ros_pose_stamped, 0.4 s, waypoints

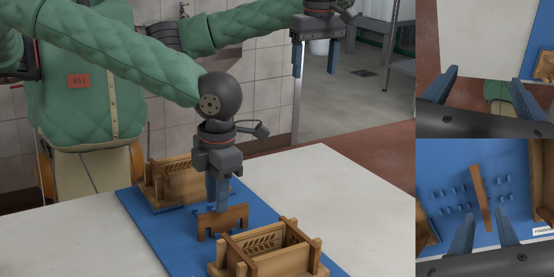R 868 127 90, -1 1 -100, 99 12 -1, 30. L 699 418 269, 0 0 -100, 0 -100 0, 76. Camera 1665 -174 597, -86 31 -41, 34 94 0
right_pose: {position: {x: 0.8679, y: 0.1269, z: 0.0903}, orientation: {x: -0.663, y: -0.748, z: 0.000, w: 0.004}}
right_gripper: {position: 0.0299}
left_pose: {position: {x: 0.6990, y: 0.4179, z: 0.2689}, orientation: {x: -1.000, y: -0.002, z: 0.001, w: 0.000}}
left_gripper: {position: 0.0762}

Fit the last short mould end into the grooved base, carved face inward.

right_pose: {position: {x: 0.8672, y: 0.1278, z: 0.0579}, orientation: {x: -0.666, y: -0.746, z: -0.001, w: 0.000}}
left_pose: {position: {x: 0.6993, y: 0.4184, z: 0.2686}, orientation: {x: -1.000, y: -0.002, z: 0.001, w: 0.000}}
